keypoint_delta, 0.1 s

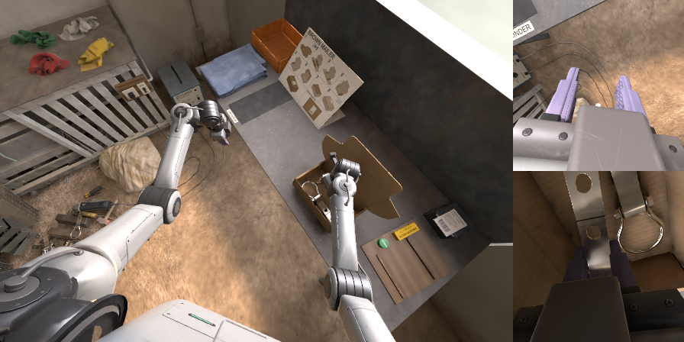R 324 835 259, 8 100 6, -94 9 -33, 29. L -137 743 450, 11 98 18, -2 18 -98, 48. Base. Camera 1730, 0 93 36, 100 0 0

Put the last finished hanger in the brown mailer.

R511510485495501484513499491 L500500500500500500500500500 B500500500
